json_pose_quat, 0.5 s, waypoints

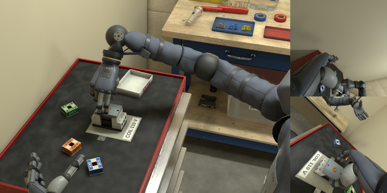R 640 -209 88, 8 0 -100, -1 100 0, 68, tips 15 6 124, 24 88 125, 6 89 125, -10 41 66, -21 39 60. L 593 192 254, 12 -98 16, -97 -8 21, 96, tips 15 12 123, 21 -106 124, 4 -106 125, -13 -107 122, -28 -104 102. Camera 217 728 918, 24 -75 -61, -95 -30 0
{"right": {"position": [0.640, -0.209, 0.088], "rotation": [0.040, -0.007, 0.999, 0.000], "gripper": 0.068, "thumb": [0.015, 0.006, 0.124], "index": [0.024, 0.088, 0.125], "middle": [0.006, 0.089, 0.125], "ring": [-0.010, 0.041, 0.066], "little": [-0.021, 0.039, 0.060]}, "left": {"position": [0.593, 0.192, 0.254], "rotation": [0.564, 0.529, -0.374, 0.512], "gripper": 0.096, "thumb": [0.015, 0.012, 0.123], "index": [0.021, -0.106, 0.124], "middle": [0.004, -0.106, 0.125], "ring": [-0.013, -0.107, 0.122], "little": [-0.028, -0.104, 0.102]}}

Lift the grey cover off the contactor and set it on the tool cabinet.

{"right": {"position": [0.641, -0.210, 0.072], "rotation": [0.037, -0.006, 0.999, 0.002], "gripper": 0.050, "thumb": [0.015, 0.014, 0.124], "index": [0.024, 0.078, 0.125], "middle": [0.006, 0.079, 0.125], "ring": [-0.010, 0.040, 0.066]}, "left": {"position": [0.592, 0.192, 0.254]}}
